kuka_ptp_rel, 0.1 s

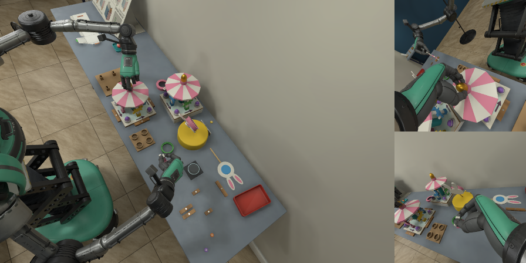R joints 18 45 11 101 89 -71 21, 520 -284 187, -2 80 -60, 100 2 -1, 0, tips 15 39 124, 16 55 125, 6 45 62, -10 42 56, -22 42 51. L joints 98 30 -87 63 125 -90 -84, 547 101 187, 0 0 -100, 48 88 0, 19, tips 17 -30 124, 24 -64 125, 5 -64 124, -10 -43 56, -22 -42 51. Torso joints 228. Base. Camera 374 -568 950, 36 36 -86, 84 -53 13

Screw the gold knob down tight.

R: PTP_REL {A1 -0.02, A2 0.01, A3 -0.02, A4 0.12, A5 -0.06, A6 0.03, A7 0.10}
L: PTP_REL {A1 -0.31, A2 1.21, A3 0.61, A4 1.64, A5 -0.32, A6 1.37, A7 2.19}
L: GRIP(3.8)
